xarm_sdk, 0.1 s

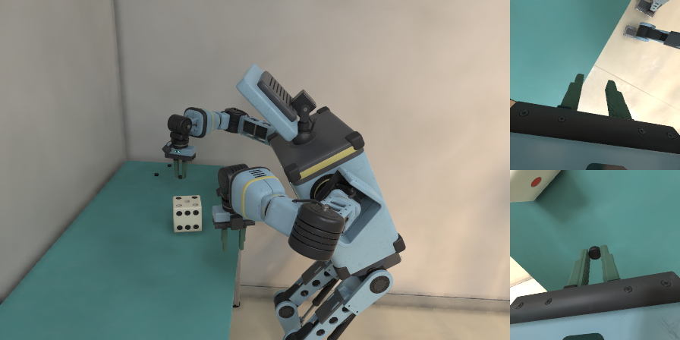R 526 -290 127, 1 -1 -100, 93 -36 1, 18. L 368 256 144, -1 0 -100, -99 -11 1, 36. Base. Camera 477 1219 786, -15 -91 -39, -99 14 5
right.set_servo_cartesian([525.9, -289.9, 126.7, 179.3, 0.1, 68.7])
right.set_gripper_position(143)
left.set_servo_cartesian([368.3, 255.5, 144.4, 179.7, 0.1, -83.8])
left.set_gripper_position(277)
base.move(0.0, 0.0, 0.0)

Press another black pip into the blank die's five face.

right.set_servo_cartesian([518.0, -236.9, 129.7, 179.5, -0.1, 68.7])
right.set_gripper_position(77)
left.set_servo_cartesian([368.1, 255.4, 144.2, 179.7, 0.1, -83.8])
